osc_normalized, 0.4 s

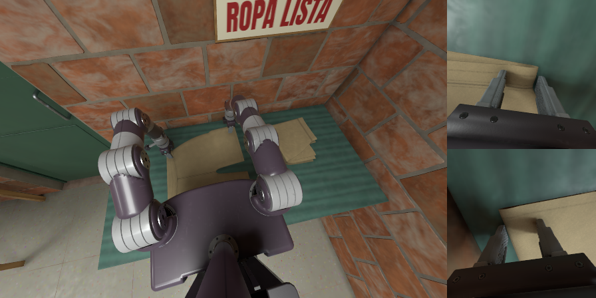R 588 -200 796, 1 0 -100, -100 4 -1, 50. L 492 214 795, 0 0 -100, 100 -5 0, 50. Base. Camera 4 -15 1654, 45 -11 -89, -24 -97 0

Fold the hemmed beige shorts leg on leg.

[0.000, 0.000, -0.011, 0.000, 0.000, 0.000, 0.09, 0.000, 0.003, 0.019, 0.000, 0.000, 0.000, 0.10, 0.000, 0.000, 0.000]
